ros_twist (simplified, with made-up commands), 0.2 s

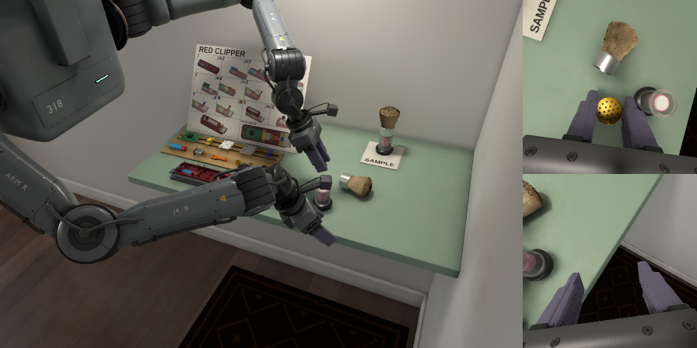R 605 108 48, 43 38 -82, 66 -75 -1, 70. L 536 302 86, 44 7 -90, 14 -99 0, 32. Camera 802 -512 732, -39 68 -62, 90 44 -8

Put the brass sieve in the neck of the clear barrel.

right_twist: {linear: {x: 0.000, y: 0.000, z: 0.000}, angular: {x: 0.00, y: 0.00, z: 0.00}}
right_gripper: {position: 0.070}
left_twist: {linear: {x: 0.051, y: -0.174, z: 0.073}, angular: {x: -0.02, y: -0.10, z: -1.15}}
left_gripper: {position: 0.029}
